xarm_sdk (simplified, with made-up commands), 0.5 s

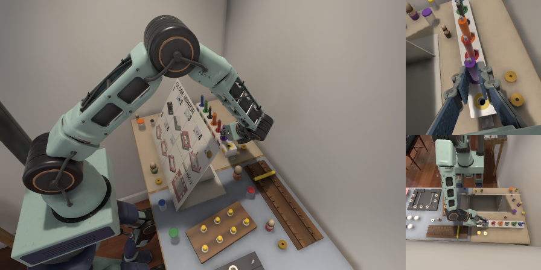R 555 174 91, 2 71 -70, 100 0 2, 17. Base. Camera 226 -401 714, 26 67 -70, 93 -37 0
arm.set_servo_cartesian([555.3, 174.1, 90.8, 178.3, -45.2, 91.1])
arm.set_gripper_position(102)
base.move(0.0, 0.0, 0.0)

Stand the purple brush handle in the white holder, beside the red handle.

arm.set_servo_cartesian([555.2, 174.1, 80.0, 178.3, -45.2, 91.0])
arm.set_gripper_position(58)
base.move(0.0, 0.1, 0.0)
